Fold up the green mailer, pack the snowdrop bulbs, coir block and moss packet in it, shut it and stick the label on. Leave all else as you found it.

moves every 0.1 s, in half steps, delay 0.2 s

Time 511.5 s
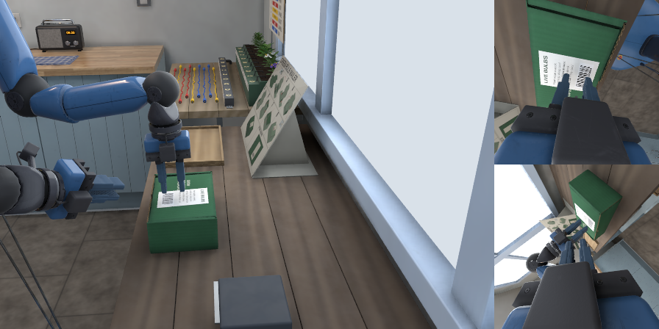C524 R437602449557537573450587494018e324568406 L457621489504600501401504488036e377572507

R498498501500500500530 L463466600501500482500
L467468603501500482500
L467468603503500482500
L469472593505500483500
L482482557503500488500
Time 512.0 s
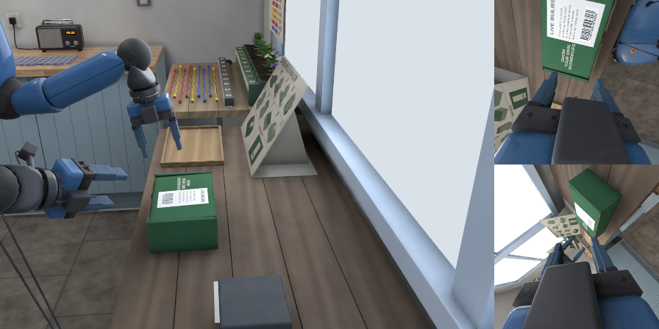C524 R437602449557537573451587494061e324568406 L448608514520598501403520488071e362575513

L492494521
hold
hold
hold
hold
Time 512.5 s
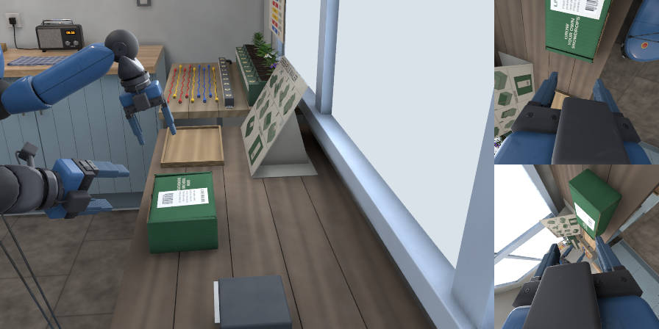C524 R437602449557537573450587494070e324568406 L444605524527596503404527489071e354576514

hold
hold
hold
R498500499
R496498501
R496498501
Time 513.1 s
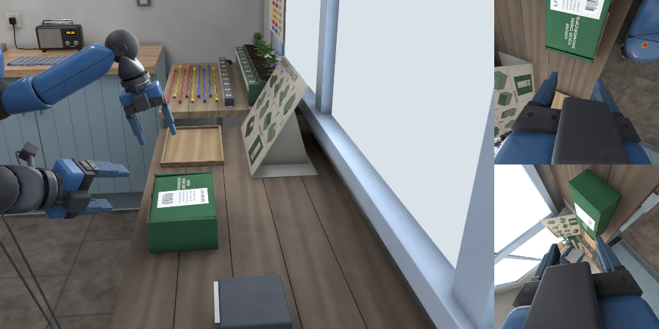C524 R437602449557537573450587494070e324568406 L444605524527596503404527489071e354576514

hold
hold
hold
hold
hold
